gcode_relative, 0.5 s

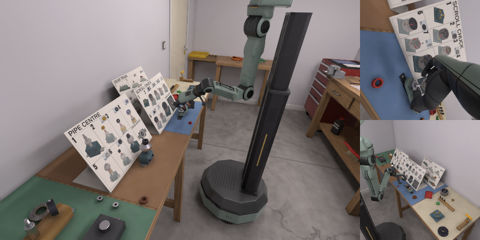R 446 181 84, 20 -48 -86, 95 32 4, 30, tips 22 22 129, 22 90 130, 8 52 90, -13 48 80. Base. Camera 94 1312 654, 28 -83 -49, -94 -33 3

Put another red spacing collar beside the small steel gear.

G91 G1 X-56.1 Y45.7 Z-36.9 A1.7 B0.1 C16.0 S29.9
